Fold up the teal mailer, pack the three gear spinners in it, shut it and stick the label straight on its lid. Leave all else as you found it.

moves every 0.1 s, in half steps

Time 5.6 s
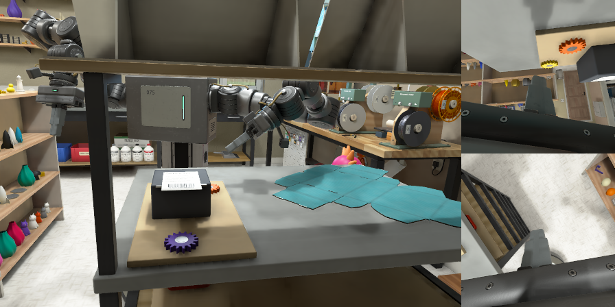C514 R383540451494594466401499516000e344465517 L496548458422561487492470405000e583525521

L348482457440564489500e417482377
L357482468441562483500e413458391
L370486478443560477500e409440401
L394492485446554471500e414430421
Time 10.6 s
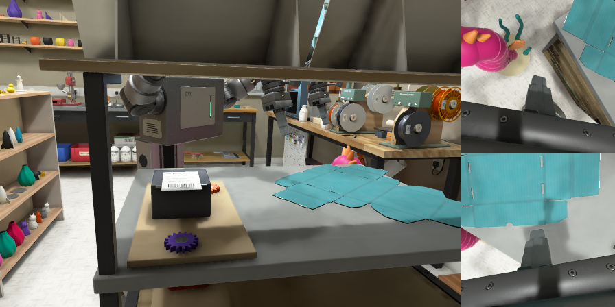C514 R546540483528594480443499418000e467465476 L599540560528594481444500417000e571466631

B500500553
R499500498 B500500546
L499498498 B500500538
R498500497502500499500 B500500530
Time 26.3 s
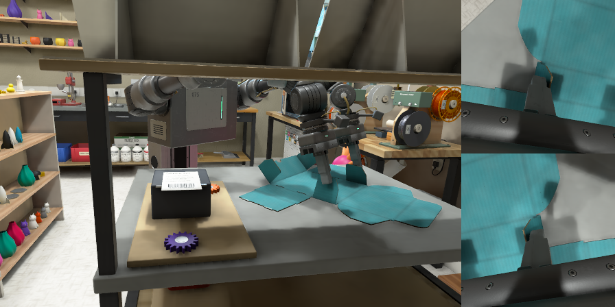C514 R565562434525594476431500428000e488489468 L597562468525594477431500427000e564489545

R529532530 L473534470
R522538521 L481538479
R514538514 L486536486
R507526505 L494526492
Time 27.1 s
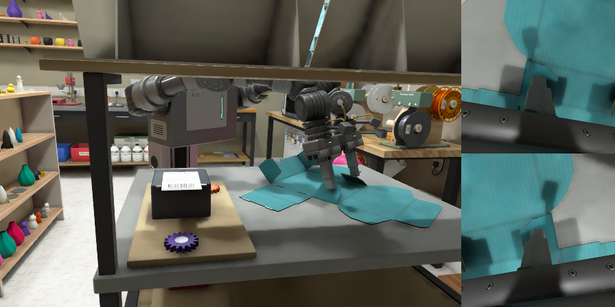C514 R567565436525594476431500428000e491492471 L596565466525594477431500427000e561493542

R466442471 L531446532500500500528
R464442487501500502500 L542456515502500503500
R464440513502500503500 L551466493505498506500e456530461
R471452547504500505500 L539472482504500505500e444546450
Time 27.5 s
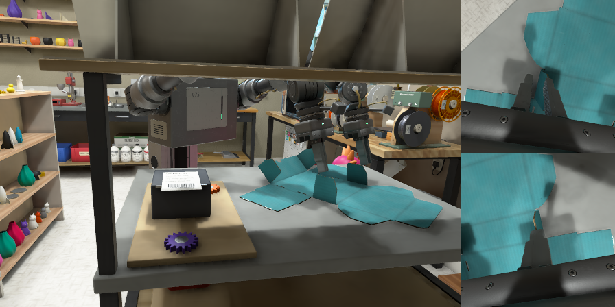C514 R560553435524594477431500428000e485484468 L605557468522595479432500427026e559492541

R481474576504500505500 L516482485e469526474
R490500603505500506540
R492522609505500506540
R488544597505500506540e501502502
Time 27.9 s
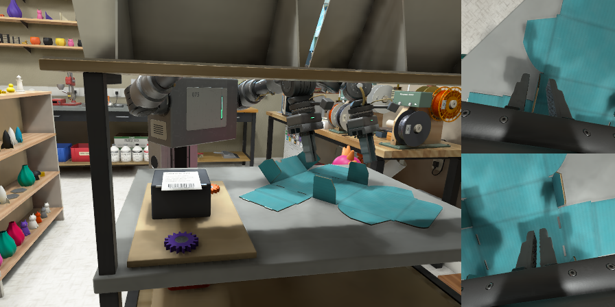C514 R558554455521596480431500428014e483478469 L605555467522595479431500427028e556495538

R481564582505500503540e503514495
R479560560505500503540
R488532530502500503540
R497506510501500502540
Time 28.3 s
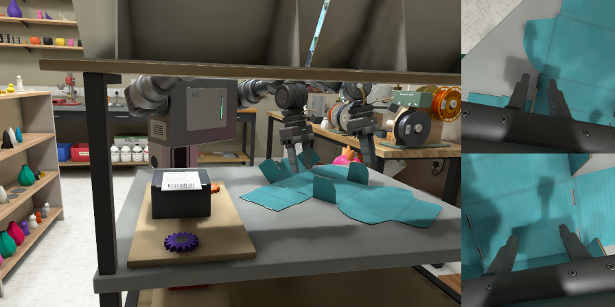C514 R555563465519597482431500428072e483481468 L605555466522595479431500427028e556495538

R501500502500500500535
R500500500
hold
R499502498 L500502500
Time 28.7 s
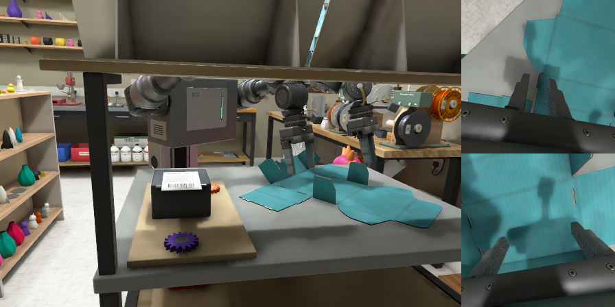C514 R555563465519597482431500428100e483481468 L605555466522595479431500427028e556495538

R499514498 L497516500
R497530500 L495532497
R497540500 L495540494
R498540497 L496540495500502500472
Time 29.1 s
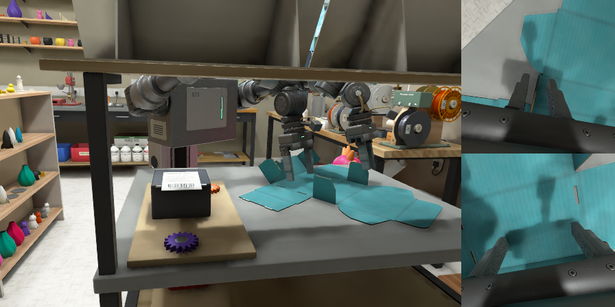C514 R555569465519597482431500428100e484484467 L604561466522595479431500427028e556497538

R498530497 L498528497
R497522500 L499516498
R500518503 L496506498
R500520500
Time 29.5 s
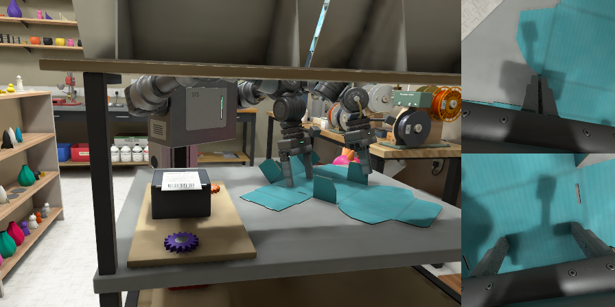C514 R555572465519596481431500428099e484487466 L604564465523595478431500428003e557499538

R500522500
hold
hold
L495502507499498498500
L487494513496500495500
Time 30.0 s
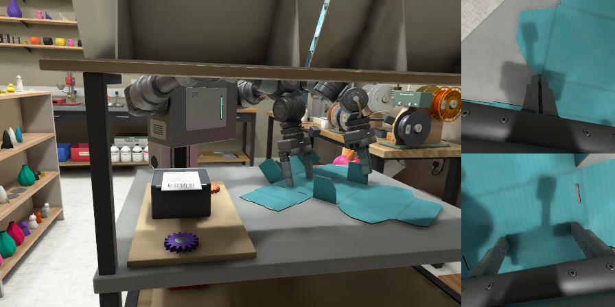C514 R555572465520596481431500427099e484487466 L604564466524594478431500427002e558498539

L476486522495500494500
L469482525493502495500e555450556
L461484528493502495500e553460557
L455490531493504495500
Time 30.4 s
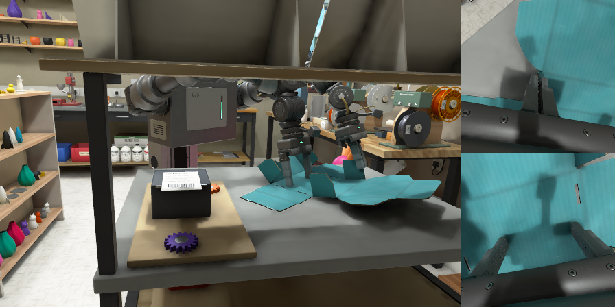C514 R554572465519597482432500427099e484487465 L600561470532591472432501426003e569488549

L452498533493504495500
L452510533492504496500
L455520531493506495500
L458530528496506495500
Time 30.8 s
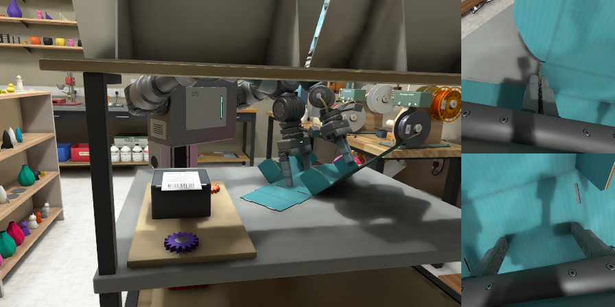C514 R554572465519596482432500427099e484487465 L594558477539585464433500426003e576483559

L463536522499506498500
R502514496 L472540517500504500500
R499476498498504497500 L482536507
R491430502491504489492
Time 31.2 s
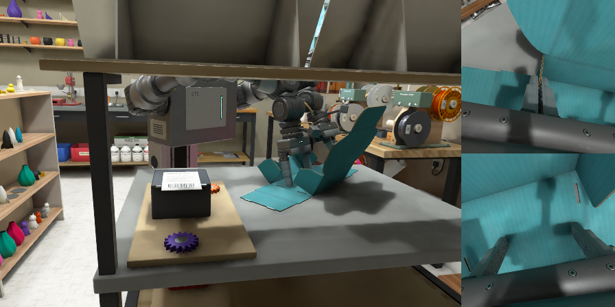C514 R554571465520596481432500427100e484486465 L589560481542582460432499426003e578482561

R483392501477502475500 L498526497505504503500
R467390501466500463500
R438424490458500457492e422430483
R411464479457500455500
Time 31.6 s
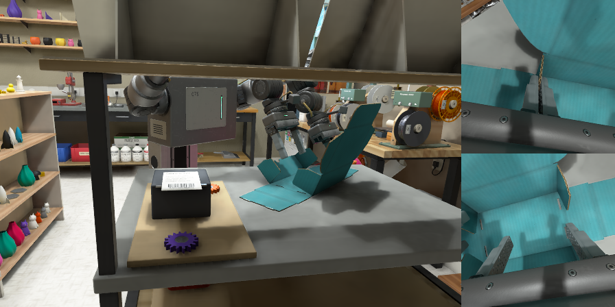C514 R547551466540583461431500428083e471471463 L588561481542582461432500427003e578482561

R411516469457500455492e476478499 L502522493
R433554464459500458500e538508526
R475588469471500470495e582554526
R508598475483500482500e584586512
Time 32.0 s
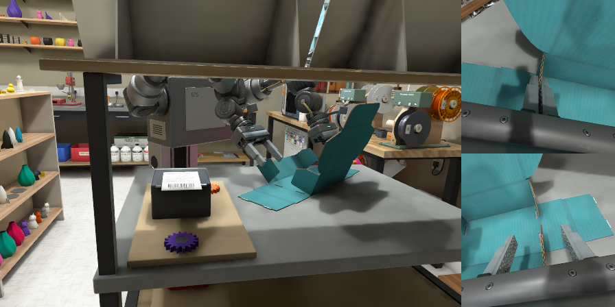C514 R532558460560556443431500428070e474473465 L588561480541582461431500427002e578483561

R516572482492500493500e555566505
R508534488
hold
R503502500500500500500
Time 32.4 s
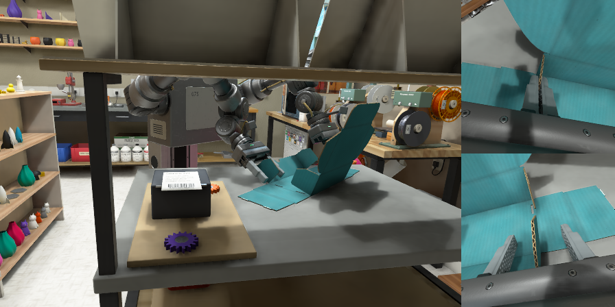C514 R534567458562551441431500428070e481481465 L588561480541582461431500427002e578482561

hold
R503504498
hold
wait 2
R505504493
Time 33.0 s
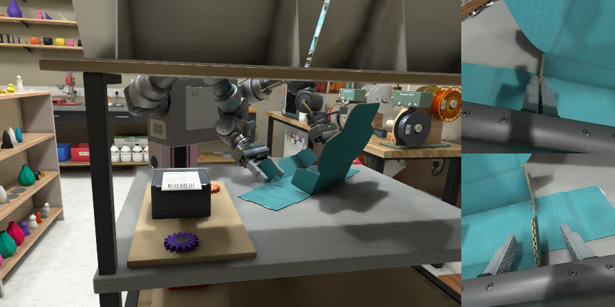C514 R534567458562551441431500428070e481481465 L588561481541582461431500427002e578482561

R507506492
hold
hold
R503504498
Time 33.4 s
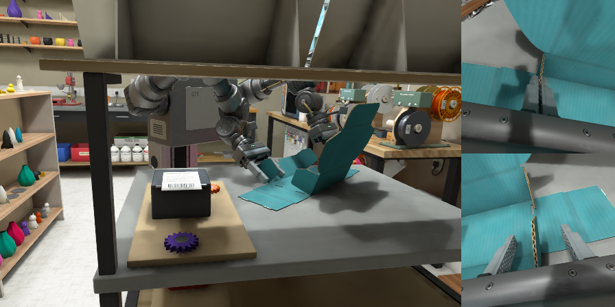C514 R534568457562551441431500428070e481482465 L588561481541582461431500427002e578482561

R503510498
R505516496500498500500
R511516491
R516512485
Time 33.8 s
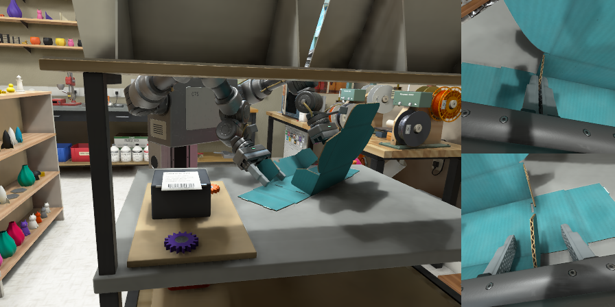C514 R536570457563551441431500427070e481484463 L588561481541582461431500427002e578482561

R518502483
R516492485
R518488483
R519488482
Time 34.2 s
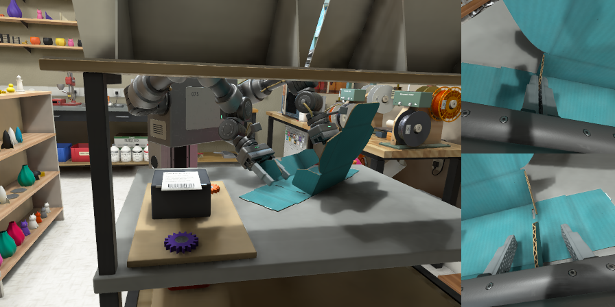C514 R538568454563551441432500427070e477484460 L588561481541582461431500427002e578483561

R521490481499500498500
R522490480498500497500 L502520499
R524492478496502495500 L498524504507500505500
R523494477e494516489 L493530508508500507500
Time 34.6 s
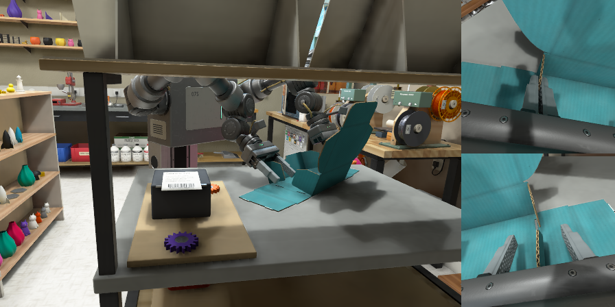C514 R542565451564548441432501427070e474483458 L587561481541583462432500427003e578483561

R524498476496502498500e488520482 L490532510
R524500476496500498500e492526483 L489532512505500506500
R523502477495500497500e496520488 L490532510
R519504479e501516494 L492532509
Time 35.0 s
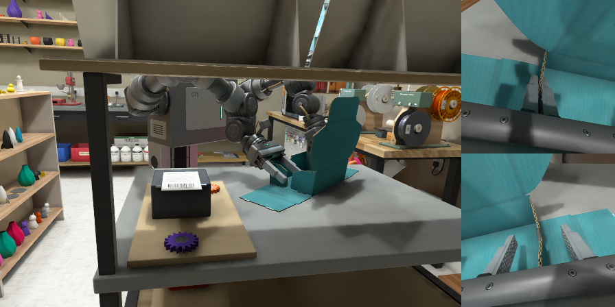C514 R545563448566546440432501427070e471487454 L585564483540584462432500427003e579483561

R513506484
hold
hold
hold
R507508492498500501465
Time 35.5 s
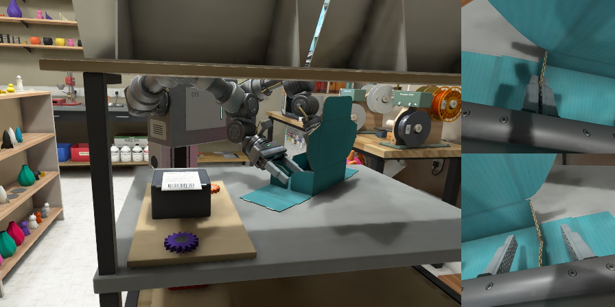C514 R546563447566546440432501426070e470488453 L585565484540584462432500427002e579484561

R508508488498498501460
R508508488498498501460
R505508491498498501460
R505508493498500501460 L502516499
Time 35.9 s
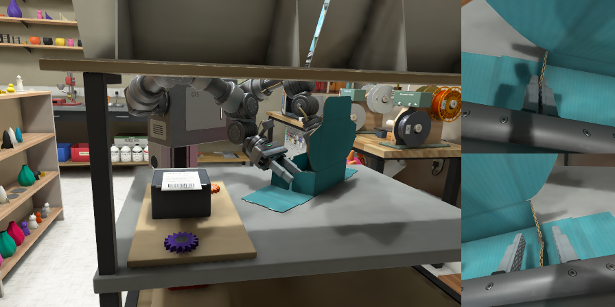C514 R547563446567546441434501425037e468488452 L585565484540584463432500427002e579484561

R502508493498502501463
hold
hold
R502508496
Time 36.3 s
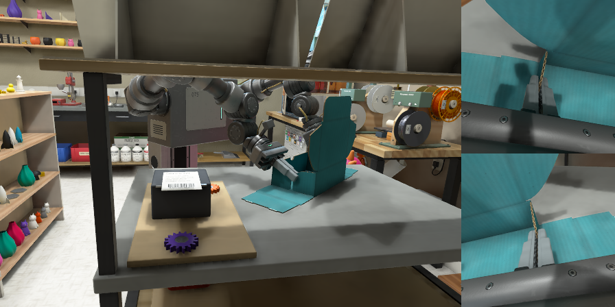C514 R547563446567546441434500425002e468488452 L585565484540584463432500427002e579484561

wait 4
L501508502502500503524
L500496503
L495470507
R502508496 L493440508
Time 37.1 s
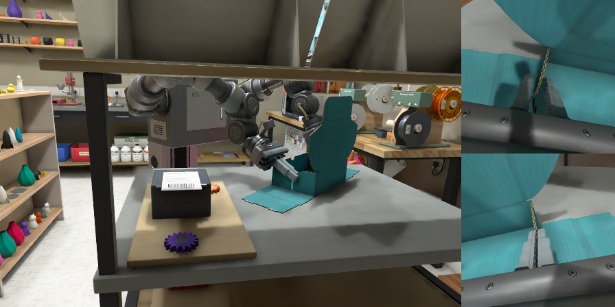C514 R548563445566546441433500426002e468488452 L584563484539584463432500427026e579482562

L496422511e486446521
L510422513500500503500
R496508498502502496500 L545446531490502510500
R491508502505506493500 L581476550478504520474
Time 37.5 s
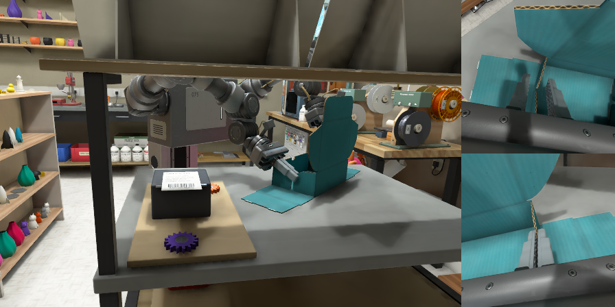C514 R547563445566546441433501426002e469488452 L586549488537585461431497427026e580474570

R489508506507506492500 L604498566472504525500
R489508509507506492500 L606502569468504528500
R487508506508508491500 L599510567468504528500e574566653
R485508504508508491500 L592518564470504527500
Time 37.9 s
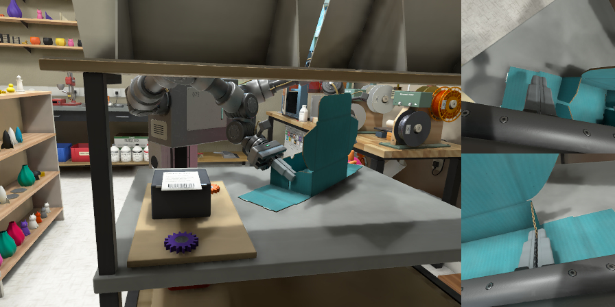C514 R545563446566545440430508429002e469488452 L607549501520580443433469433000e599484601

R485508504508508491500 L594530566470504527500
R488508504507508492500 L586538559472502525500
R492508503 L540560524481502515500
L488580482
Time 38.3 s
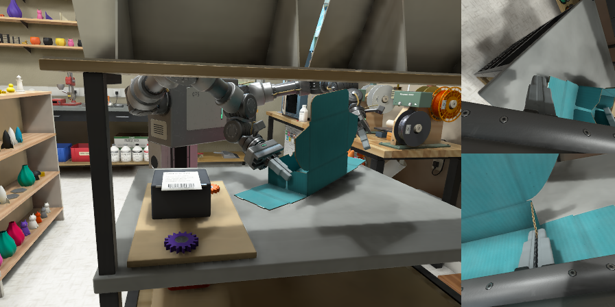C514 R543563447565545438427514433002e470489453 L623557512507571430438448441000e605500621

L454582455
L453566453500500500500e503526456
L469538471
R500508500500500500500 L490516490
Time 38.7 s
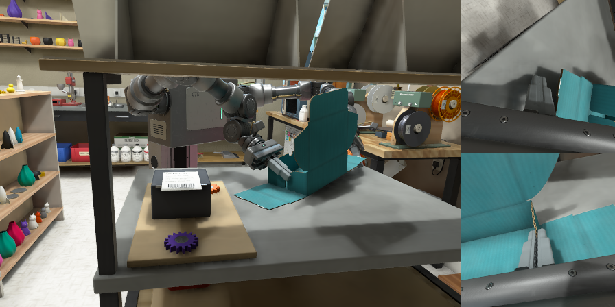C514 R543563447565545439427515433002e470489453 L614570504506570429438447442000e606506614

hold
hold
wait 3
L500502497
hold
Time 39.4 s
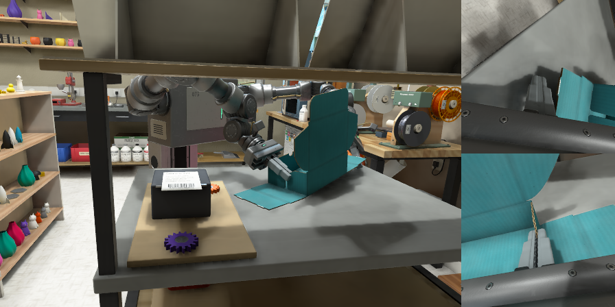C514 R543563447565545439427515433002e470489453 L614570504506570429438447442000e606506614

hold
L502500499
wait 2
R501508502495500507500 L499500498
R502508503490500513500 L498498497
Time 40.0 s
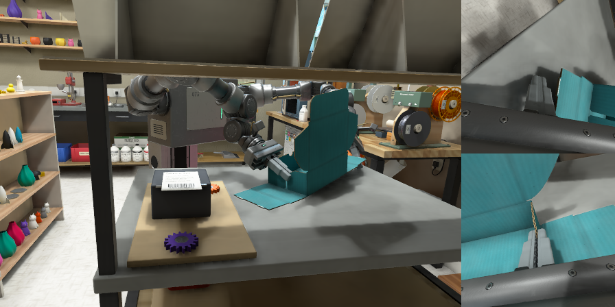C514 R543563447564545438427513433002e471488453 L614570504506570429438447442000e606506614

R505508506485500517500 L495488494
R505508506487500516500 L493474491
R504508505490500510500 L481448479
L471430470500500500518
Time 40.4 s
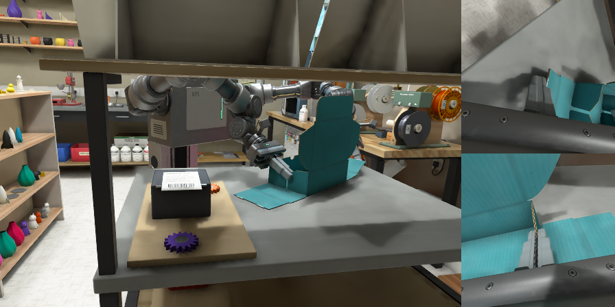C514 R544563448560545434426500432003e477487459 L613565502506570429438447442000e606503612

L462428462498500501500
L456440458498500504540
L453460453497500505500
L450474450495500507539e490484462
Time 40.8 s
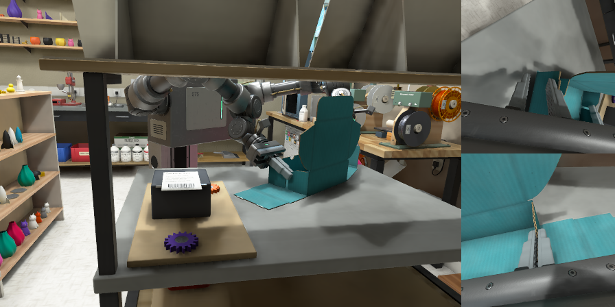C514 R544563448561544434426500432003e477487459 L604553494505569428439445443034e604497606

L446492448493500508500e492496458
L445508447493500508500e493508457
L442522444493500508500e494520451
L444528442493502508500e493524449
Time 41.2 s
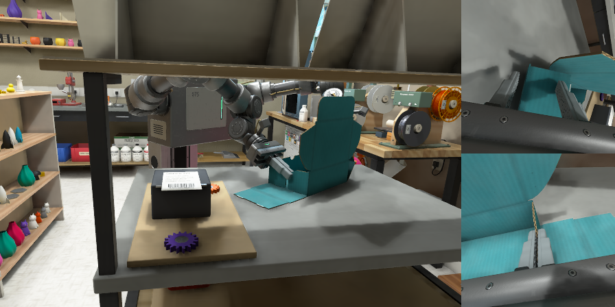C514 R544563448560544434426500432002e478487459 L593553484502566425443439445059e602498597

L451538452494502505500e494530454
L462550462498500501500e493528459
L474550474516500485500
L486540483534500465493
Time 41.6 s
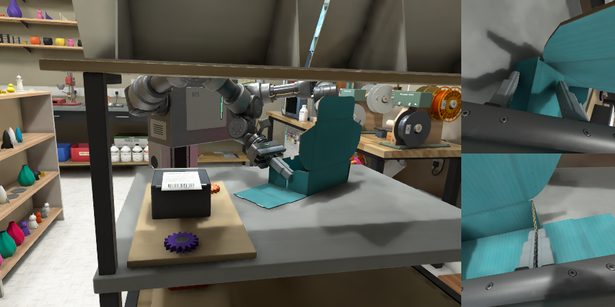C514 R544563448560544434426499432002e478487459 L585561476502567425442440445059e600501586

R499510498 L494528489545500454500
L500530497550500450477
L508530504550500450500
L509526508545500454490
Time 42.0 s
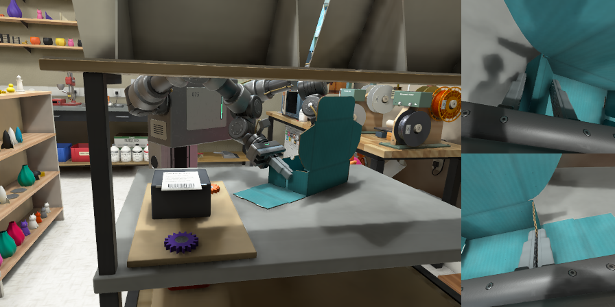C514 R544563448560544434426500433002e478487459 L585566476528582449429482432037e585490566

L514518512528500470490
L521508517511500488490e487488490
L521500517502500499490
L522498515503498500490
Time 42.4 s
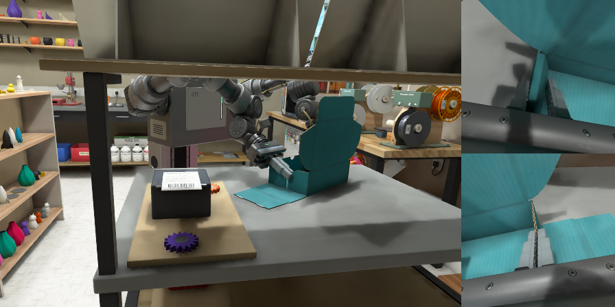C514 R544563448560544434426500433002e478487460 L586567478537582458427499432024e579487560

L515498509504498499490
L507498499503498498490
L503500498503498498491
L503502498503498498492
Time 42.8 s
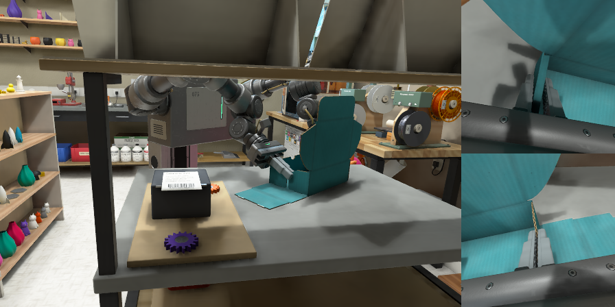C514 R545563448560545434426500433002e478487460 L587567478537583458427499432015e580487561

L503502498503498498493
L503502498502498499493
L502502499502498499494
L500500497502498499495
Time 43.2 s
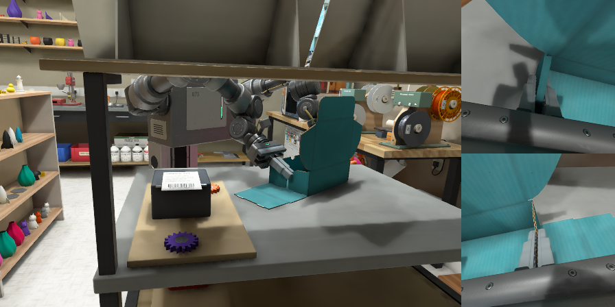C514 R544563448560545434426499433002e478487459 L588567479538583459427500432009e580487560

L500504497502500499497
L500512497500502500500
L500524497500504500500
L500534497
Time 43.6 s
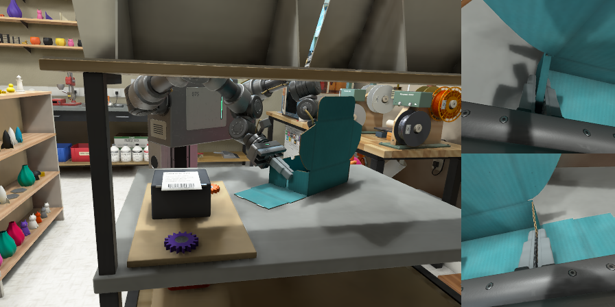C514 R544563448560545434426499433002e478487459 L587567478538583458426500433009e580487561

L500542497501502502507
L502546499
L502544496498500497510
L503540495496500495504
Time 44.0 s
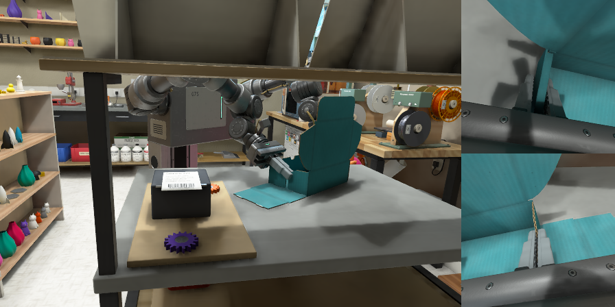C514 R544563448560545433426499433002e478488459 L587570479535585461425500433020e580489560

L506532495494500492497
R500510497 L506514495
L506502495
L506502495
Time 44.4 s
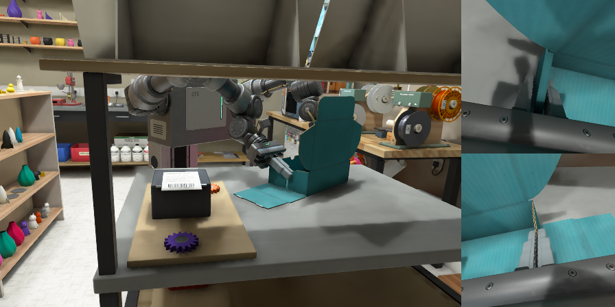C514 R544563448560545433426500433002e478487460 L587570479534586461425500434017e580488560

hold
L505506496
hold
hold
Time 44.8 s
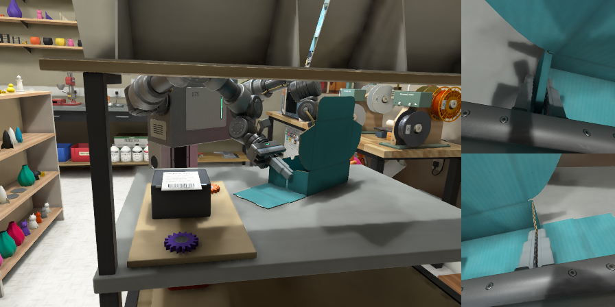C514 R544563448560545433426500433002e478487460 L587569479536584460425500434017e580488560

hold
R497502500501500502523e501488507 L502502496498500497483
R496488501e500468516 L502496496
R490448503e482432522 L502494496
R484412500504498502500e446426497 L503496500496500498500
